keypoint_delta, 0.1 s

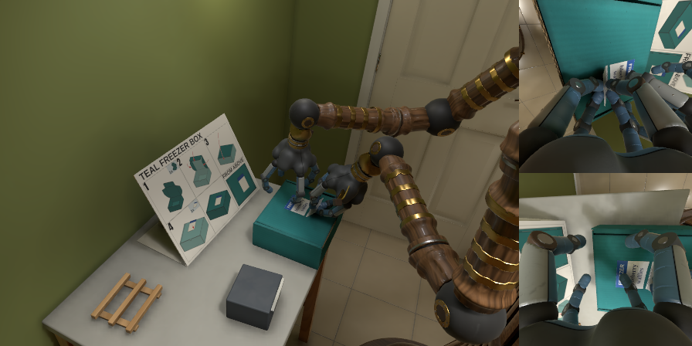R 120 735 954, -6 98 16, 30 17 -94, 97, tips 0 -60 179, 60 0 178, 0 57 178, -60 0 179. L 206 739 867, -47 85 24, -86 -38 -35, 10, tips 0 15 179, 13 -2 178, 0 -15 180, -15 0 179. Base. Camera 1671, 2 59 81, 100 -4 0

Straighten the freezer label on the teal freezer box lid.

R501506498495495515502504496t500499500i500499501m502511503r500500500 L500500500484494494514507506t500509500i516501500m500491499r491500499 B500500500
